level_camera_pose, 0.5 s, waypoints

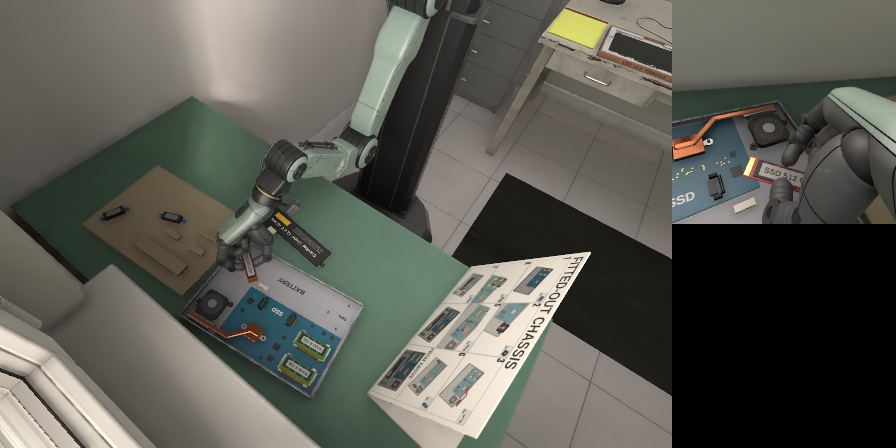R -143 779 405, 14 91 -39, -96 2 -28, 8, tips 23 37 129, 24 74 131, 8 54 76, -14 51 68. Base. Camera 836, 6 82 56, 100 -7 0
R464695351514591461404502472008t500500500i500500500m500500500r500500500 B500500500

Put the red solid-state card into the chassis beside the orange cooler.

R480700332534591476435505425000t500506498i501494497
